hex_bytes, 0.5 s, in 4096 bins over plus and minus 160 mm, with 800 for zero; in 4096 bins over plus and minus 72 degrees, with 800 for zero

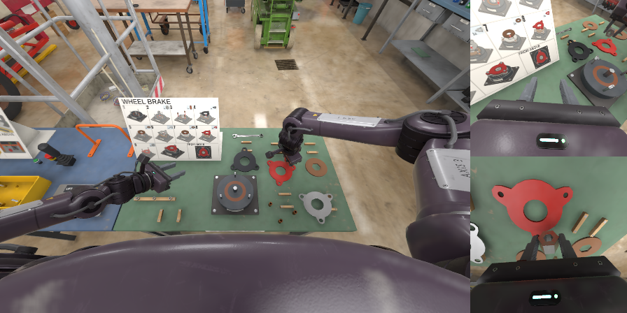R 251 652 399, 25 95 17, -39 -6 92, 41. L -228 570 304, 50 59 64, 79 0 -62, 46. Base. Head 0 57. Camera 707, 0 84 54, 100 0 0

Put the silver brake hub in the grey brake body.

AE177C66E7789D3952B71802803801800800800950800800800800800
